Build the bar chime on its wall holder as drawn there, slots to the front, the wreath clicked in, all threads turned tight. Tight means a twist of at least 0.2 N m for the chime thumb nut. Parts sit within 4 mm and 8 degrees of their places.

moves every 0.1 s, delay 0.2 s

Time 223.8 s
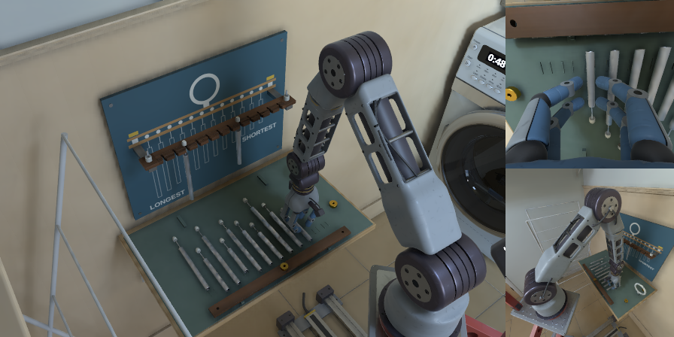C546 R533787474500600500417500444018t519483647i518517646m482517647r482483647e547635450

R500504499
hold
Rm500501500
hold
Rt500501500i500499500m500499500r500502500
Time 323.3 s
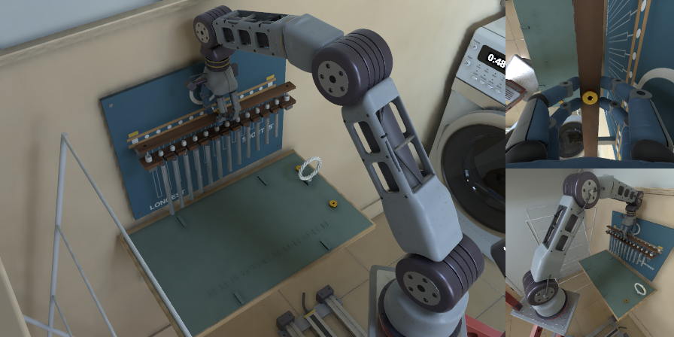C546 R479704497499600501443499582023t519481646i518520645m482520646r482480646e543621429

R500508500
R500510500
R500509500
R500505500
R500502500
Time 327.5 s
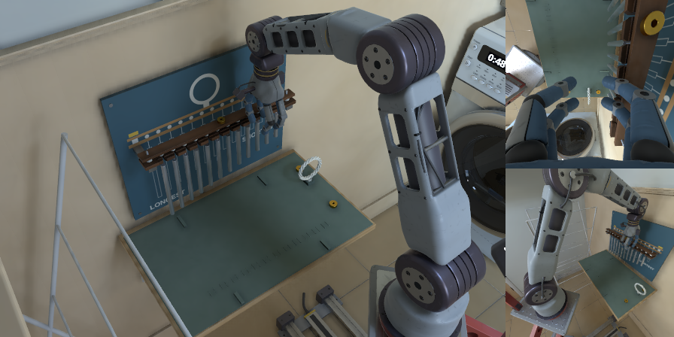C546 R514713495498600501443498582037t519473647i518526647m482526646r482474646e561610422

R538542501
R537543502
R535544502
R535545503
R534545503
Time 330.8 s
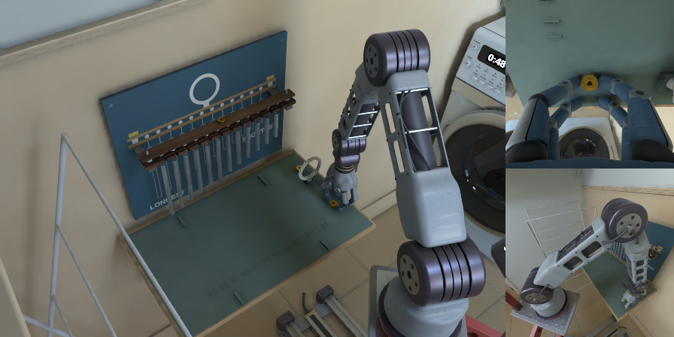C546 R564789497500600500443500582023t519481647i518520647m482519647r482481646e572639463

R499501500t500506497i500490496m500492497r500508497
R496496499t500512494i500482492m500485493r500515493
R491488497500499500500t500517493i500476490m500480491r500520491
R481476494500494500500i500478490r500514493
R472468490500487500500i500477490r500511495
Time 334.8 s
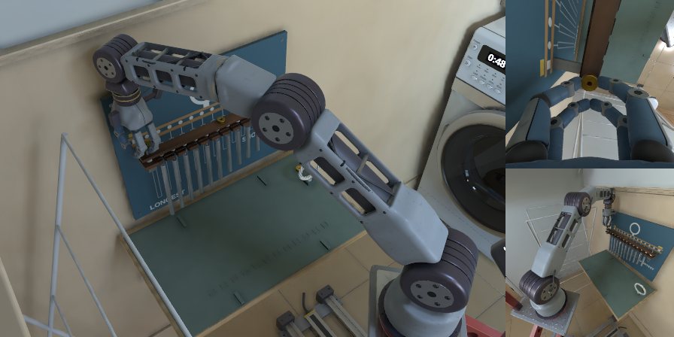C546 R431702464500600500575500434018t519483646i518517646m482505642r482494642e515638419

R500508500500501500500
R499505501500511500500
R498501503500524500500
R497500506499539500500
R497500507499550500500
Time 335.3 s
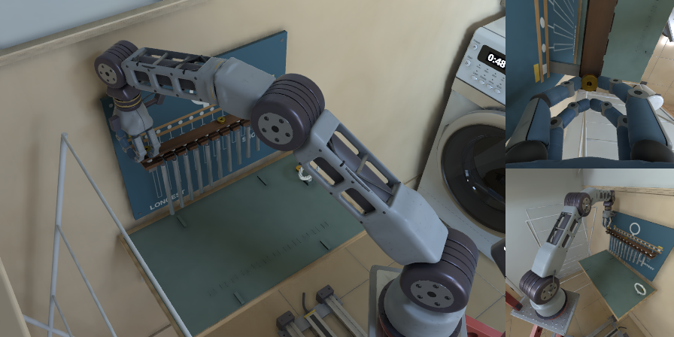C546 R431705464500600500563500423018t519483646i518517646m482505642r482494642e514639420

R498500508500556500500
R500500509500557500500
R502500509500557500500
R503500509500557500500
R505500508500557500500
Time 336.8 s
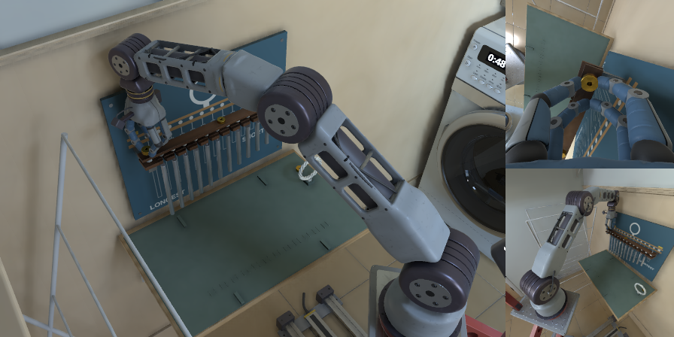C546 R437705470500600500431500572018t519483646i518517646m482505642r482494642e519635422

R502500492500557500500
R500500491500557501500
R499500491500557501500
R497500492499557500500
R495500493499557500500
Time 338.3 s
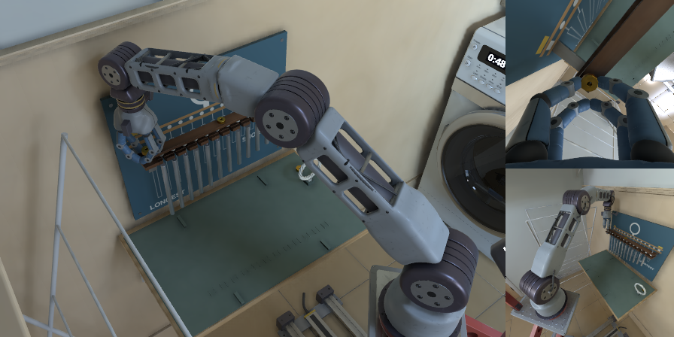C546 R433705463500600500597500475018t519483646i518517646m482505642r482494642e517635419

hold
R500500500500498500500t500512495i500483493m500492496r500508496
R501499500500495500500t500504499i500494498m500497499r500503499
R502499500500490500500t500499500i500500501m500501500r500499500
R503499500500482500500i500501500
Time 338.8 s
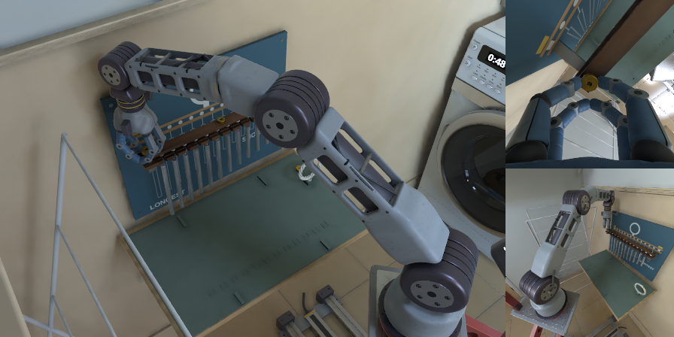C546 R433705462500600500597500478019t519483646i518518646m482506642r482494642e517635419

R505500500500466500500r500499500
R508500501500451500500t500500499i500500499m500501500r500499500
R508500503501444500500t500497500i500502499m500503500r500497500
R508500504501443500500t500497499i500503499m500503500r500497500
R507500506500443499500t500497500m500503500r500497500
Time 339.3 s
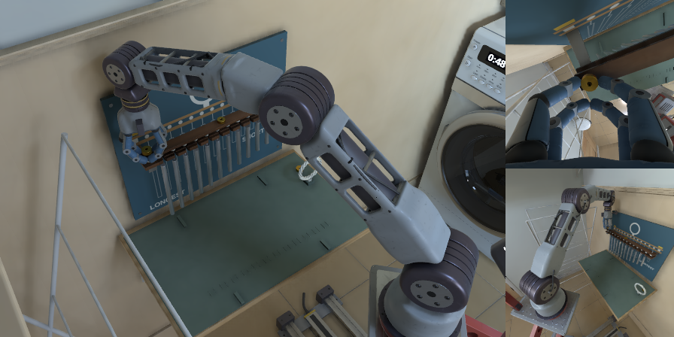C546 R436705463500600500590500544024t519480646i518520646m482508643r482492643e519633418

R506500507500443499500t500499500i500501500m500508502r500492502
R503501508500443500500t500501501m500510503r500491503
R502500508500443500500i500499501m500509503r500491503
R500501509500443500500m500506502
R498500508500442500500r500497501
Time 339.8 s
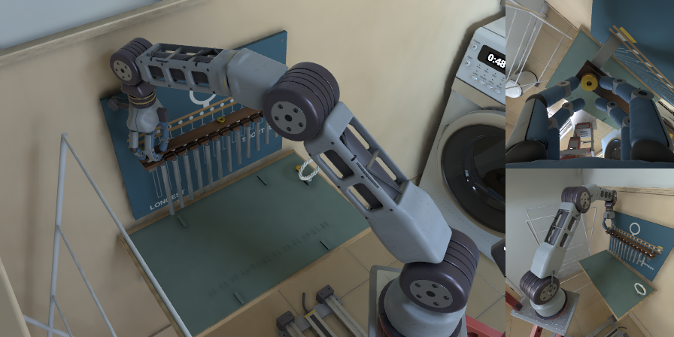C546 R438705467500600500497500600028t519478647i518522646m482519646r482481646e520632420

R497500508500442500500m500502501r500498501
R495500507501443500500t500499500
R494500506501443500500
R492500505500443500500
R492500503500443499500
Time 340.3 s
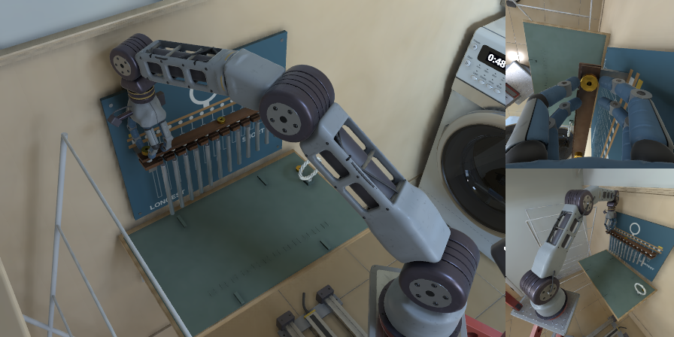C546 R436705471500600500417500556028t519478647i518522647m482522647r482478647e518636422

R492500501501443500500
R491500499501443500500
R492499498500443500500
R492501495500442499500
R494500494500442500500
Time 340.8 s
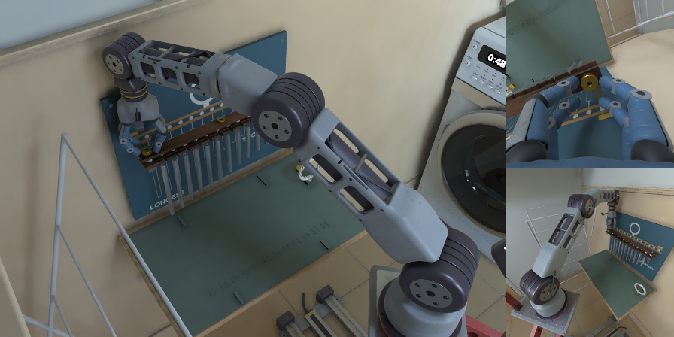C546 R432705471500600500410500457028t519478647i518522647m482522647r482478647e514641424

R495500493500443500500
R496500493501443500500
R497500491501443500500
R500500491500443500500
R502500492500443500500
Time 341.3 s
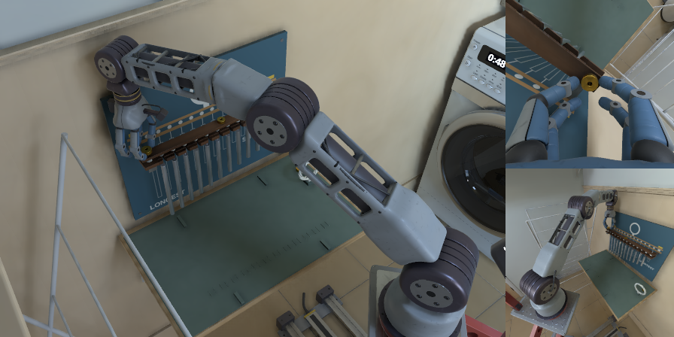C546 R429705467500600500493500400028t519478647i518522647m482522647r482478647e513642422

R503500492501445500500
R504500493501454499500
R503500496500467499500
R501500498500482500500
hold
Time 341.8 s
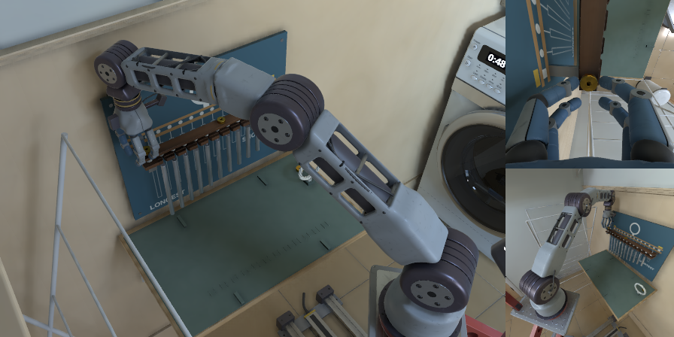C546 R431705464500600500572500430028t519478647i518522647m482522647r482478647e514638420

R500499500500499500500
hold
hold
R500500500500502500500t500503500i500498500m500498500r500502500
R500500500500505500500t500506500i500495500m500495500r500505500
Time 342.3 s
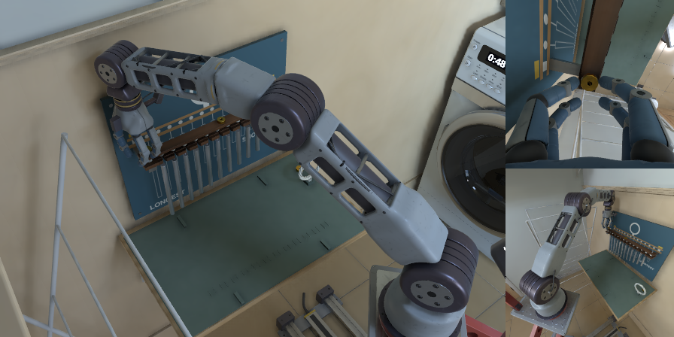C546 R431705464500600500576500435028t519478647i518522647m482522647r482478647e515638420

R499500501500511500500i500495500m500495500r500505500
R498500502500518500500t500509497i500488496m500488496r500512496
R497500505500534500500t500517492i500477489m500478489r500522489
R497500507500549501500t500518491i500474487m500477488r500523488
R498500508500556501500t500515494i500479491m500489495r500511495
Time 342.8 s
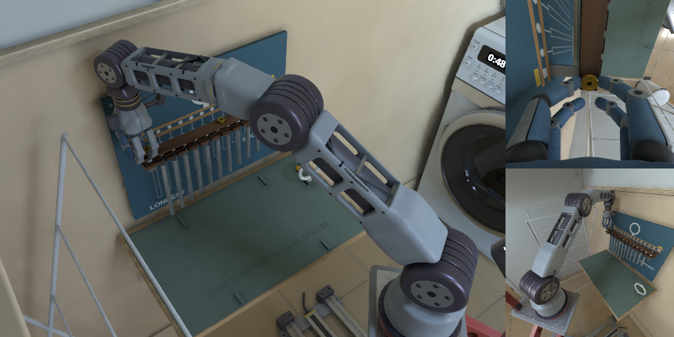C546 R430705465500600500553500415019t519483647i518518646m482508643r482492643e514639420

R499499509499557500500t500515494i500478491m500491497r500509497
R501499509499557500500r500508497
R503500508500557500500i500479492m500492497r500508497
R505499507500557500500t500513495i500481493m500494498r500506498
R506500507500558500500t500512496i500483494m500495499r500505499
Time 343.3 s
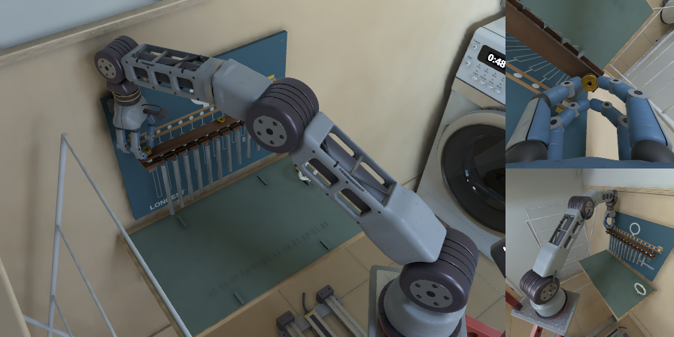C546 R430705469500600500445500416019t518483646i518517646m482506642r482494642e513642423

R507500505500558500500t500511496i500484494m500497499r500503499
R508500503500557500500t500509497i500486495m500498499r500502499
R508500502499557501500t500508497i500488496m500501500r500499500
R508499500500557501500t500506498i500490497m500502501r500498501
R508500498500557500500i500492497m500503501r500497501
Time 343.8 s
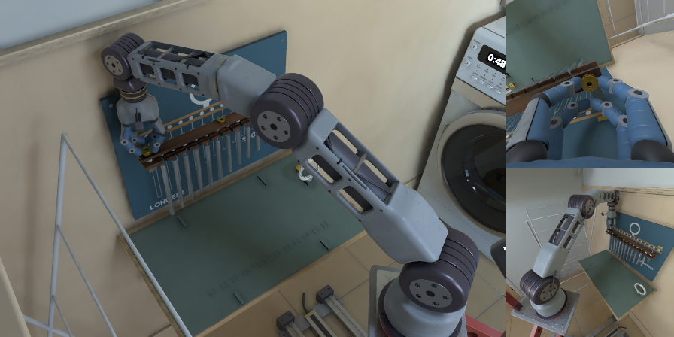C546 R434705471500600500400500495019t518482647i518518646m482507643r482493643e515639424

R508500496500557500500
R507500495499558500500t501506498i499492498
R506499494499558501500i499491497
R504500493500557501500t501507498i499489497m500499500r500501500
R503500491500557500500t500508497i499489496m500498499r500502499
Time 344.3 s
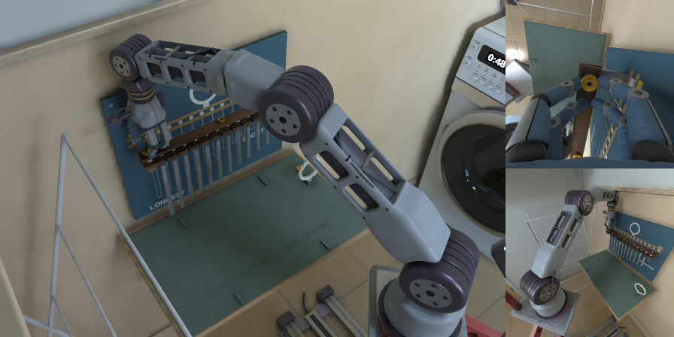C546 R438705469500600500446500584020t518482647i518518647m482509644r482490644e519634422

R501500491500558500500i499489496
R499499491500558500500i499490497m500499500r500501500
R497499492499557500500t500507498i499491497m500501501r500500501
R495500492499557501500
R494500494500557501500t500506498i499491497r500499500
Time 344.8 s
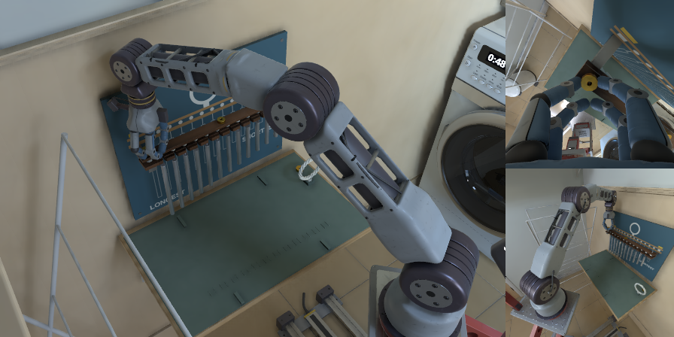C546 R438705465500600500546500589020t518482647i518518647m482508644r482492644e520632419

R493500495500557500500t500505498i499492497m500502500r500498500
R492500497500558500500t500504499i499494498m500504501r500496501
R492499498500556500500t501503499i499495498m500504501r500496501
R493499499500546500500t501505499i499493498m500501501r500499501
R495500500500533500500t501506498i499491497m500498499r500502499
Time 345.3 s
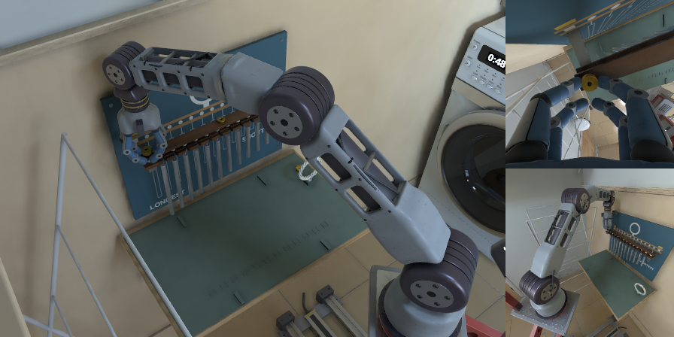C546 R434705462500600500600500505021t518482647i518518647m482512645r482488645e518634418

R497500500500518500500t500507498i499490497m500496499r500504499
Ri499491497m500498499r500502499
Rt500505498i499492497m500501500r500499500
Rt500504498i499494498m500503501r500497501
Rt500503499i499496499m500502501
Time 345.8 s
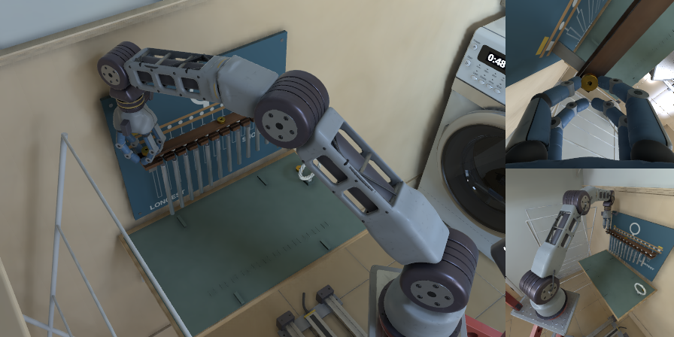C546 R433705463500600500597500474020t519482647i518518647m482511644r482489644e516636419

R501500500500498500500t500501500i500498500m500499500r500501500
R501500500500495500500t500500501i500501500
R502500500500490500500t500499500m500499499r500501499
R503500500500482500500m500501500
R505500500500466500500i500501500r500498500
R507501501500451500500t500497499i500503499m500504500r500496500
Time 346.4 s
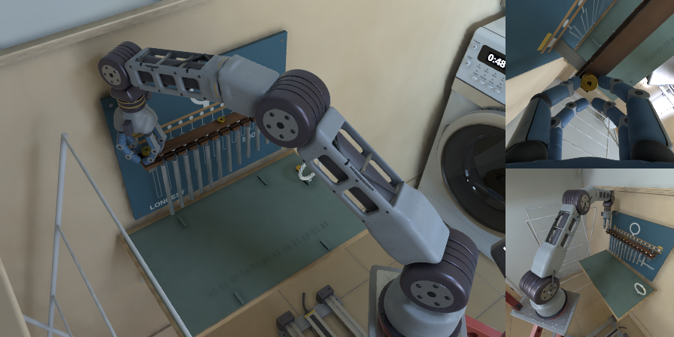C546 R434705462500600500599500490024t519480648i518520647m482510644r482490644e517635418

R508500503500444500500t500496499i500505499m500508500r500492501
R508500504500443500500t500497500i500503500m500508502r500492502
R507500506500443500500t500499500i500501500m500507502r500493502
R505500507500443500500t500501500i500498500
R504500508501443500500i500498500m500503501r500497501
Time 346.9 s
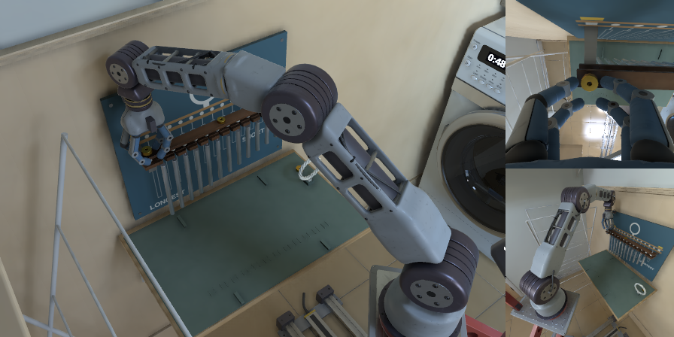C546 R437705464500600500564500576031t519476647i518524647m482519646r482481646e520632419

R502500508501443500500
R500500509500443499500
R498501509500443499500
R497500508500443500500
R496499507500442500500
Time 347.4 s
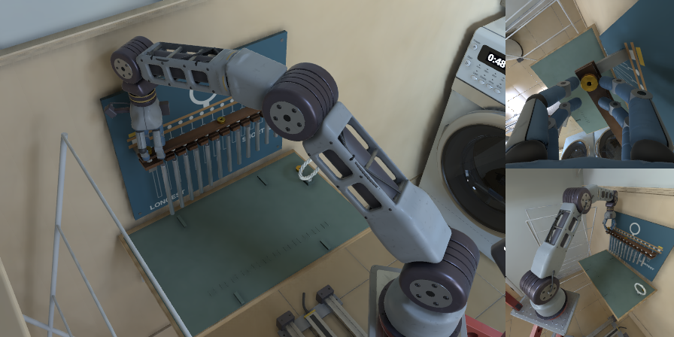C546 R438705469500600500457500590029t519477647i518522646m482522647r482479647e519634421

R493500506500442500500
R492501505501443500500
R492500503501443500500
R492500501500443500500
R491500499500443500500
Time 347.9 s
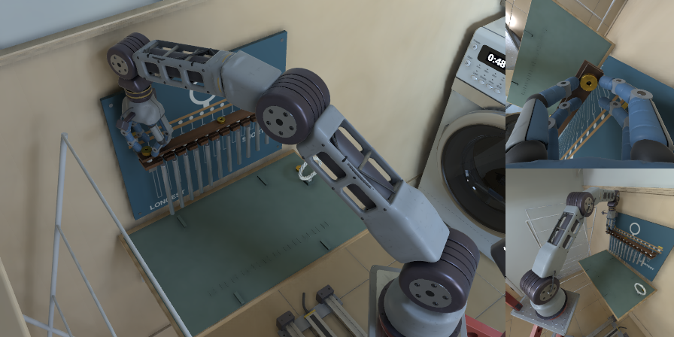C546 R435705471500600500402500518029t519477647i518522646m482522647r482479647e516638423

R492500497500443500500
R492501495501443499500
R493500495501443500500
R495500493500442500500
R497500492500442500500
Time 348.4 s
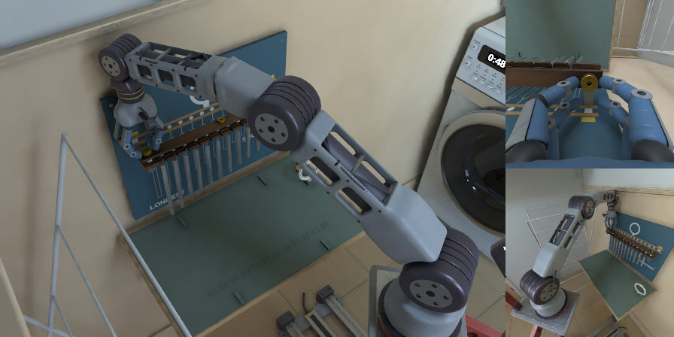C546 R430705470500600500435500424029t519477647i518522646m482522647r482479647e513642423

R498500491500443500500
R500499491501443500500
R501500492501443500500
R503499492501445500500
R504501494500454499500
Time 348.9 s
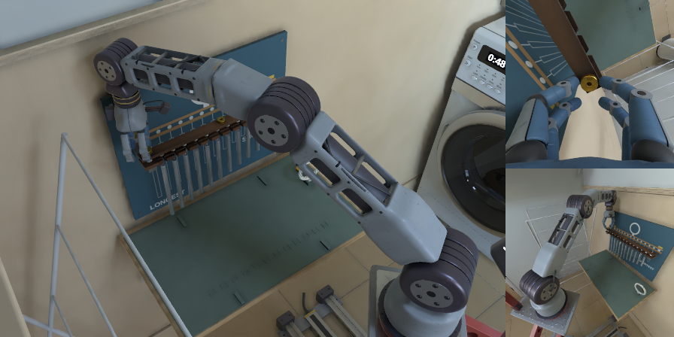C546 R430705465500600500534500406029t519477647i518522646m482522647r482479647e514640421

R503500496500467499500
R501500498500482500500
hold
hold
hold
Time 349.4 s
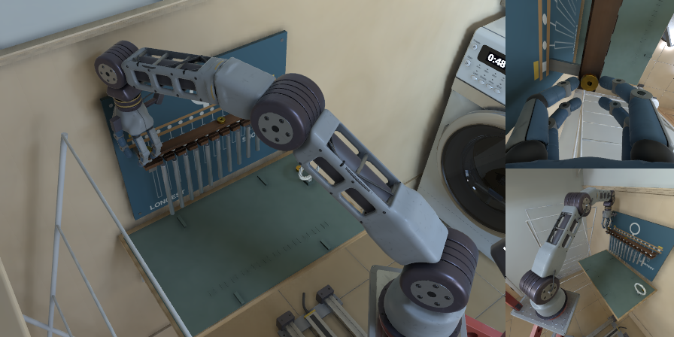C546 R431705463500600500576500435029t519477647i518522646m482522647r482479647e515638419

R500500500500502500500t500502500i500499500m500498500r500502500
R500500501500505500500t500505500i500495500m500494500r500505500
R499500501500511500500t500505500r500505500
R498500502500518500500t500502500i500495500
R497500504500534500500t500510496i500486495m500486494r500514495
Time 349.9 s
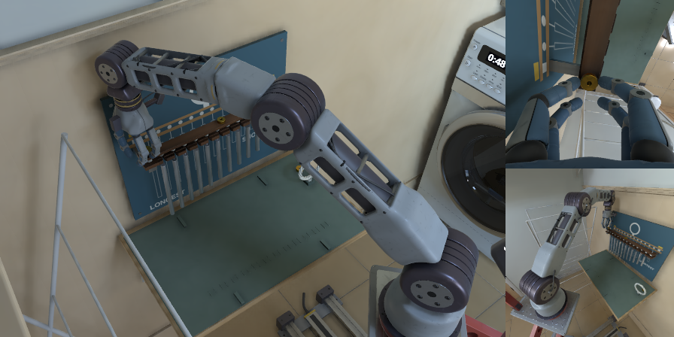C546 R431705464500600500570500429023t519480647i518520647m482517647r482482647e515638420

R497500507500549500500t500520491i500473487m500474487r500526487
R498500509499556500500t500522490i500472485m500474486r500526486
R499500509499557500500t500518492i500477489m500487493r500513493
R501500509500557500500t500515494i500480492m500491496r500509496
R503500508500557500500t500514495i500481493m500492497
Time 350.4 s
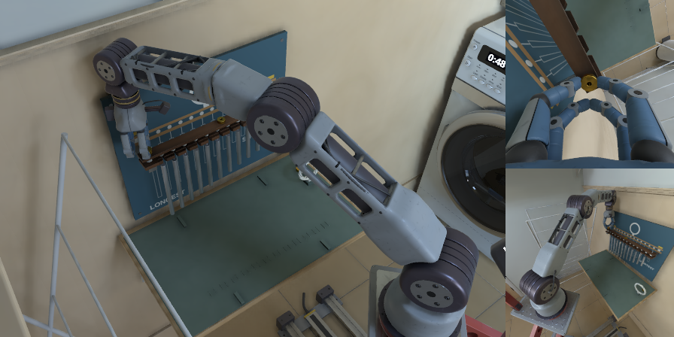C546 R430705467500600500494500400018t518483646i518517646m482505642r482494642e513642422

R505499508500557500500r500508497
R506500507500557500500t500513495i500482493m500493497r500507497
R507500505500557500500t500511496i500484494m500495498r500505498
R508500503500558501500t500509497i500486495m500498499r500503499
R508500501500558501500t501508498i500488496m500499500r500501500
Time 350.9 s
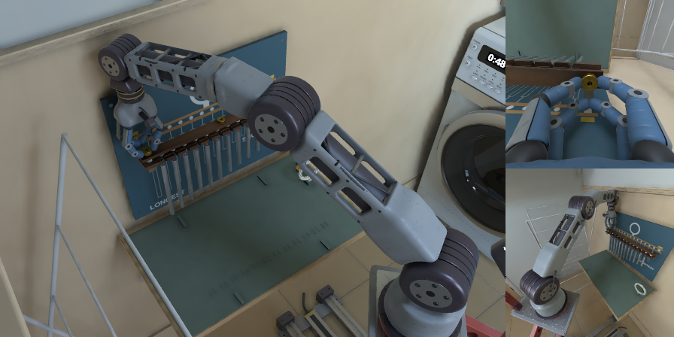C546 R432705471500600500411500455019t518483646i518518646m482505643r482493643e514641424

R508500500500557500500t501507497i500490496m500501500r500500501
R508500498499557500500t501506498i500491497m500501501r500499501
R508500496499557500500t500504499i500495499m500505502r500496502
R507500495500557500500r500496501
R506500494500557500500m500503501
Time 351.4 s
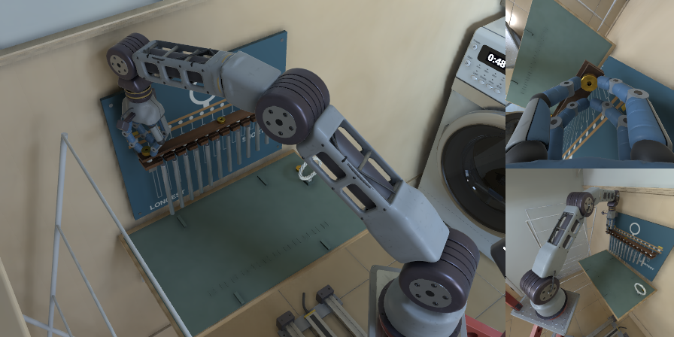C546 R437705471500600500416500555020t519482647i518518647m482508644r482492644e518636423

R504500492500558501500
R502500492500558501500t500504499i499495498m500501500r500499500
R501500491500557500500r500499500
R499500491499557500500
R497500492499557500500i499495498
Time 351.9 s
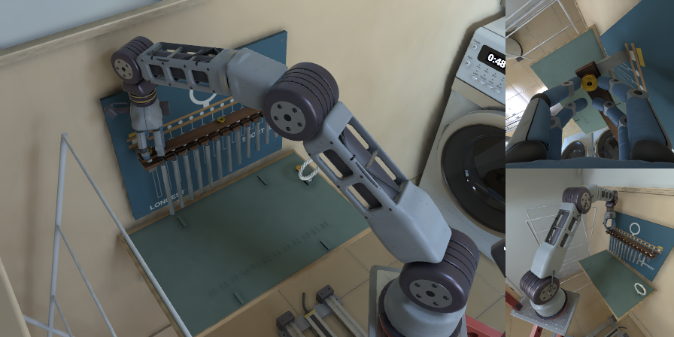C546 R438705467500600500506500600021t518482647i518518647m482511645r482488645e520632420

R496500493500558500500i499493498r500501500
R494500493500558500500i499493498m500499500
R493500495500557500500t500505498i499493498
R492500497500557500500i499493498
R492500498500555500500t500504498i499494498
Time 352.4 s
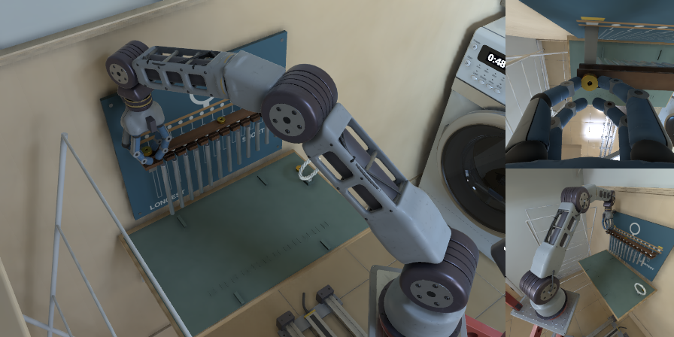C546 R436705463500600500589500545020t518482647i518518647m482511645r482489645e519633418

R494500499500546501500i499494498m500501500r500499500
R495500500500534501500i499494498
R497499500500518500500i499494498
R499500500
R500499500500501500500t501505499i499493498m500498500r500502500
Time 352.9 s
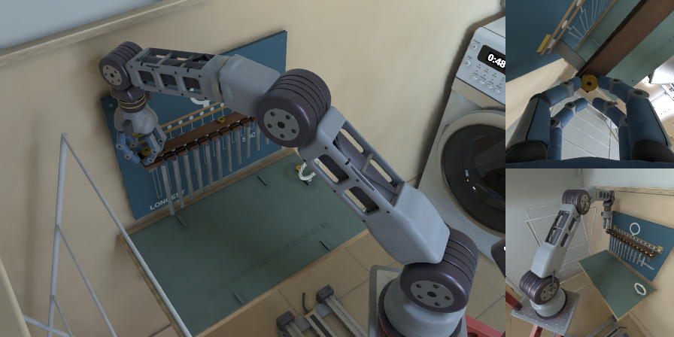C546 R433705463500600500597500475020t518482647i518518647m482511645r482488645e517635419

Rt501506498i499493497m500498499r500502499
R500500500i499493497m500498499r500502499
Rt500504499i499495499m500499500
R500500500500498500500t500501500i500498500m500501501r500499501
R501500500500495500500t500499500i500500501
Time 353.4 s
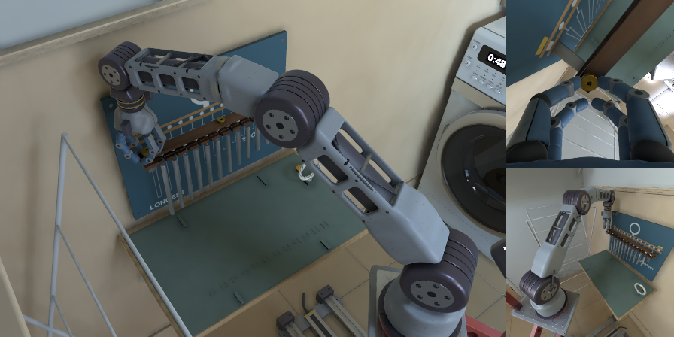C546 R433705463500600500597500474020t519482647i518518646m482510644r482490644e516635419

R502501499500489500500i500501500m500502500r500498501
R503501499500482500500t500499500m500502500r500498500
R505500500500466500500t500499500i500501500m500502500r500498500
R507500502500452500500t500497500i500503500m500504500r500496500
R508500503500445500500t500496500i500504499m500504500r500496500
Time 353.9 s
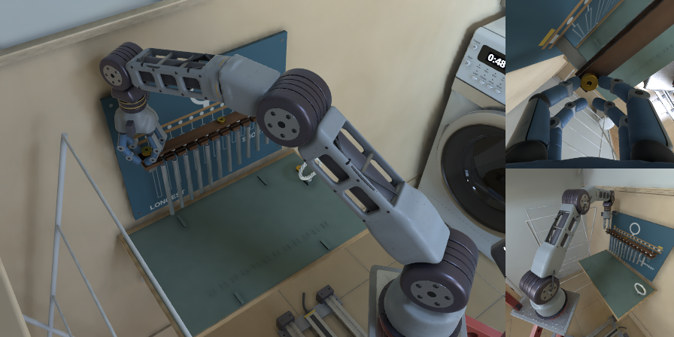C546 R434705462500600500600500505024t519480647i518520647m482512645r482487645e518634418

R508500504501443500500m500504500r500496500
R507500506501442500500t500500499i500501500m500506501r500495501
R506500507500443499500i500499500m500506501r500495501
R504500508500443499500t500501500m500505501r500496501
R502500508500443500500m500503501
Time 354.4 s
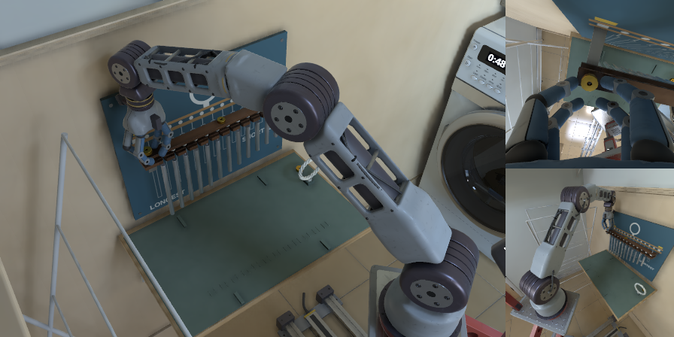C546 R438705465500600500547500588030t519477646i518523646m482519646r482481646e520632419

R500500508500442500500r500498500
R498500509500442500500
R496500508501443500500r500499500
R495500507501443500500
R494500506500443500500
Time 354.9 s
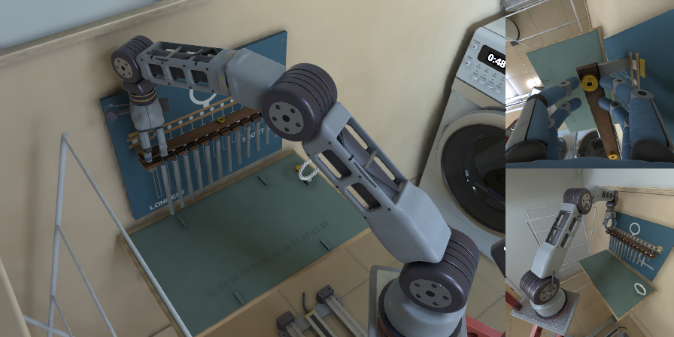C546 R438705469500600500447500585029t519478647i518522646m482522647r482478646e519634421

R493501505500443499500
R492500503500443500500
R491500501500443500500
R491500500501443500500
R491500497501442500500
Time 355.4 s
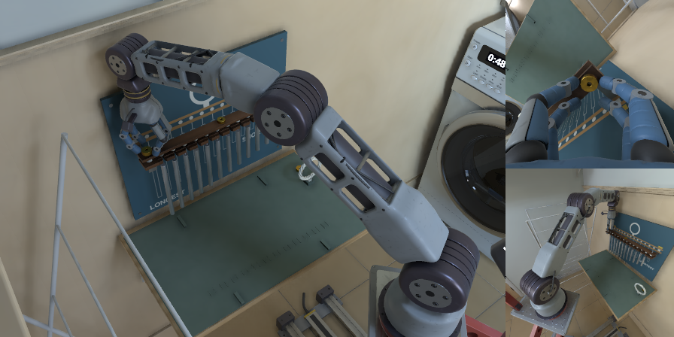C546 R434705471500600500400500497029t519478647i518522646m482522647r482478646e516640424

R493500495500442500500
R494500494500443500500
R495500493501443500500
R496500492501443500500
R498500491500443499500
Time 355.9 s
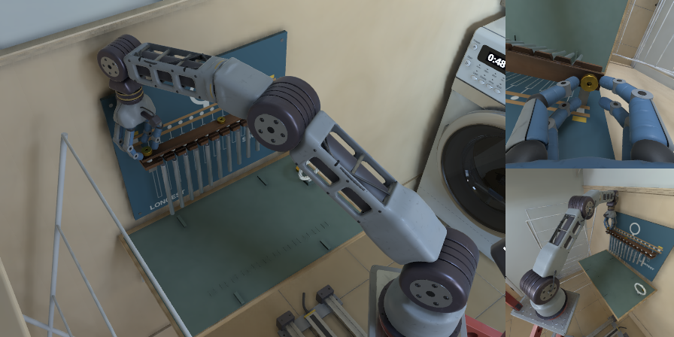C546 R430705469500600500453500412029t519478647i518522646m482522647r482478646e513642423

R500500491500443499500
R502500492500443500500
R503499493500445500500
R503500494501454500500
R503501496501466500500
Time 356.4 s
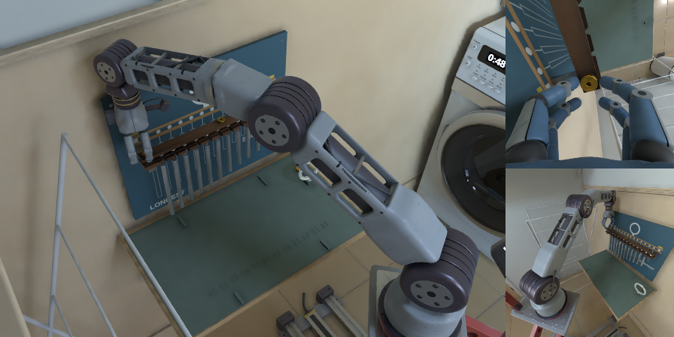C546 R430705465500600500552500414029t519478647i518522646m482522647r482478646e514639420

R502500498500482500500
hold
hold
R500499500500500500500
hold
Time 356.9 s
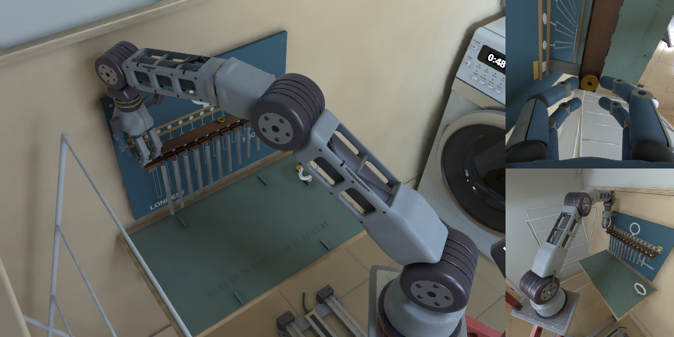C546 R431705464500600500576500435029t519478647i518522646m482522647r482478646e515638420

Rt500502500i500499500m500498500r500501500
R500500500500502500500t500506500i500496500m500495500r500504500
R500500500500505500500i500496500
R499500501500511500500t500502500i500496500m500496500r500504500
R498500502500518500500t500505498i500495499m500495499r500505499
